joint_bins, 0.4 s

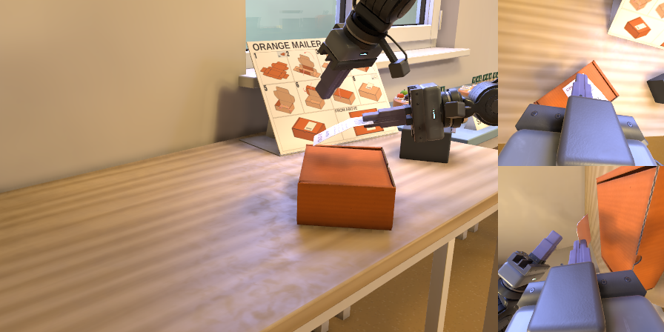R joints -10 -7 -32 68 20 19 89, 461 20 933, 96 22 -17, -17 -3 -98, 0. L joints 42 30 -77 89 -23 -38 73, 542 38 987, 52 -33 -78, -53 -85 0, 0. Torso joints 733. Base. Camera 323 939 1133, 36 -88 -30, -93 -38 0

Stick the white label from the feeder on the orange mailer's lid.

139 132 112 110 146 132 148 0 122 119 121 106 145 138 115 1 128 128 128 128
